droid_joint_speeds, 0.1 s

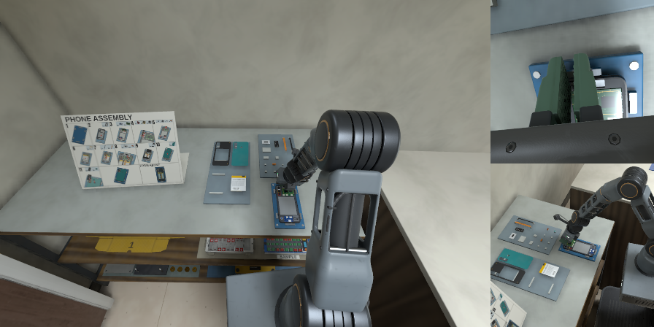R joints 10 29 122 58 10 -58, 510 -55 36, 42 7 -91, -11 -99 -12, 8. Torso joints 513. Base. Head -6 47. Camera 19 158 691, 68 -7 -73, -11 -99 0

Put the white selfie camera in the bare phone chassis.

[0.00, 0.00, 0.00, 0.00, 0.00, 0.00, 0.94, 0.000, 0.000, 0.000, 0.00, 0.00, 0.00]
